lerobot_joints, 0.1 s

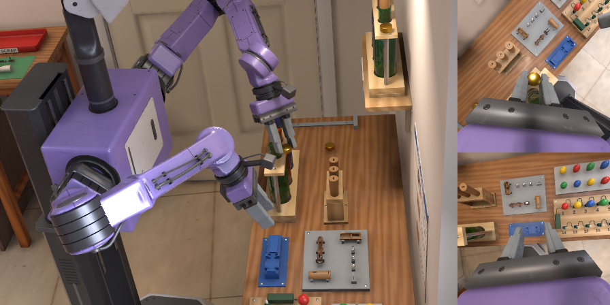R joints 142 52 56 131 74 77 41, 445 -146 196, 42 9 -91, 21 -98 0, 44. L joints -46 131 -117 124 91 67 0, 447 81 211, 28 -34 -90, -78 -63 -1, 25. Torso joints 637. Base. Camera 794 -1325 1288, -26 76 -60, 96 23 -13
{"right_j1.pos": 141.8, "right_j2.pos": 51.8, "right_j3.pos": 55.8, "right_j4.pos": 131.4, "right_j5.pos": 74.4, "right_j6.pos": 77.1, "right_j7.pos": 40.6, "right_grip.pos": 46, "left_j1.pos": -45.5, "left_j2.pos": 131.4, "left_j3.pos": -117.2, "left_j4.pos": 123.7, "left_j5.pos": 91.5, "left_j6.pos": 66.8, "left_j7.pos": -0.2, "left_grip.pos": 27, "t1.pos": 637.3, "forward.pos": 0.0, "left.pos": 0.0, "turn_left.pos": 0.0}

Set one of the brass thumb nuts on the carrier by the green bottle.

{"right_j1.pos": 141.7, "right_j2.pos": 51.8, "right_j3.pos": 55.8, "right_j4.pos": 131.4, "right_j5.pos": 74.4, "right_j6.pos": 77.1, "right_j7.pos": 40.6, "right_grip.pos": 46, "left_j1.pos": -46.5, "left_j2.pos": 133.7, "left_j3.pos": -114.6, "left_j4.pos": 125.5, "left_j5.pos": 93.4, "left_j6.pos": 65.7, "left_j7.pos": -1.8, "left_grip.pos": 16, "t1.pos": 637.3, "forward.pos": 0.0, "left.pos": 0.0, "turn_left.pos": 0.0}
